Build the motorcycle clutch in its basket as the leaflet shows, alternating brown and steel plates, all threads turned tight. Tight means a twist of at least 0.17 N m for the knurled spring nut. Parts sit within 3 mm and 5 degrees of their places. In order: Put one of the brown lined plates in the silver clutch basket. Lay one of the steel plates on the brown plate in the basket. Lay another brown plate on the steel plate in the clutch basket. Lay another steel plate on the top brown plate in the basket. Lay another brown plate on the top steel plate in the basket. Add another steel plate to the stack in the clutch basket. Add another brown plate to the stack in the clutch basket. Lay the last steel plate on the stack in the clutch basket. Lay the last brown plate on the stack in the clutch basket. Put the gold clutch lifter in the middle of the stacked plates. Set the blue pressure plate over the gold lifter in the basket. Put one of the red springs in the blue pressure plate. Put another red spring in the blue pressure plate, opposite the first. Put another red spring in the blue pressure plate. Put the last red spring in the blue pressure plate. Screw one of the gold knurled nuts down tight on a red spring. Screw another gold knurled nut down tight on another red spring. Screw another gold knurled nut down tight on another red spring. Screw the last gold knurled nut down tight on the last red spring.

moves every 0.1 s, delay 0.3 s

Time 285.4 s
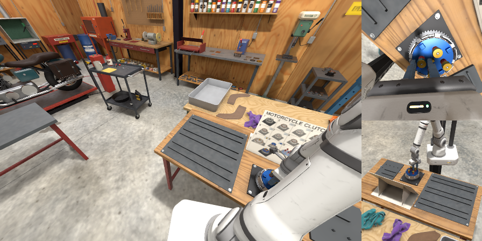C543 R616661310500600500591500542035e575526279

hold
R500491500
R500482499
R501475495501495500500
R502473490500488500540
R505477483500476500540
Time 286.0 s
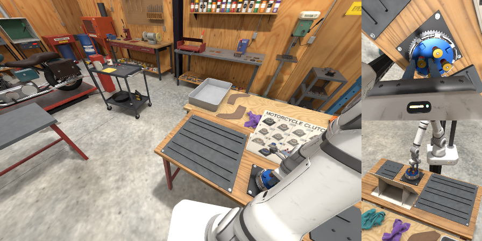C543 R616659310500600500591500542035e572524277

R506482478500465500540
R507486474500459500540
R508487473499458500540
R508487473499458500540
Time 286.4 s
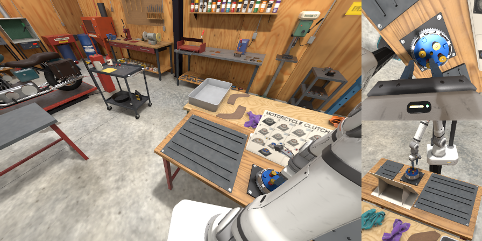C543 R618648303500600500573500569054e565521269

R508486473499458501538
R508486472500458501500
R507487473500460500500
R506489477500465500500
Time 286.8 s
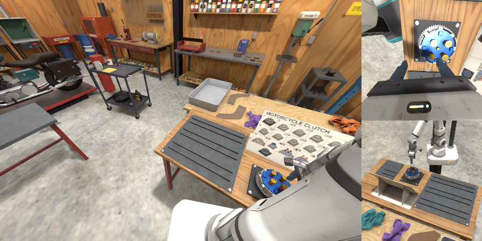C543 R621642292500600500520500598090e560519264

R505491482499472500500
R503495490499484500500
hold
R500500500500499500500
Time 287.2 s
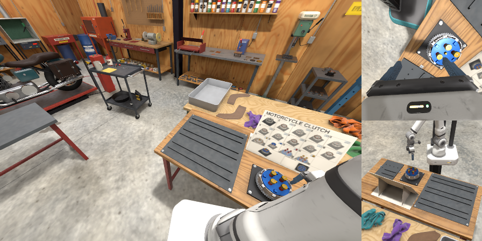C543 R624638282500600500470499595110e557519260

hold
hold
hold
hold
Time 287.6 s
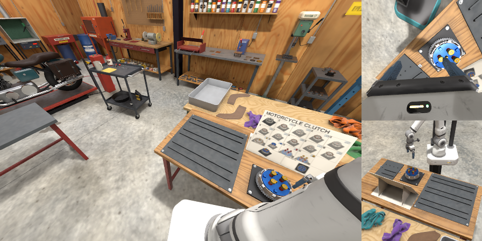C543 R624637281500600500465500594110e556519260

hold
hold
hold
hold
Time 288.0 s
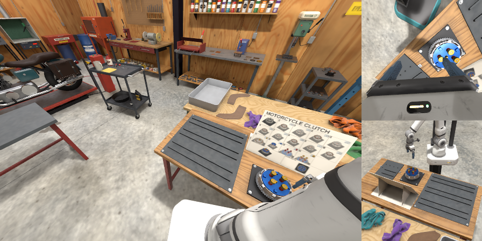C543 R624637281500600500465500594110e556518260

hold
hold
hold
hold
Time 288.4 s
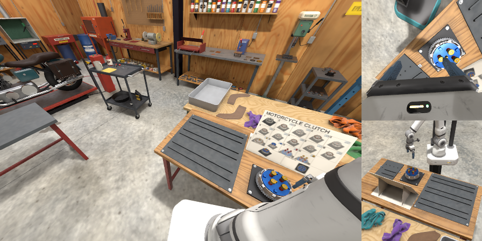C543 R624637281500600500465500594110e557518260

done
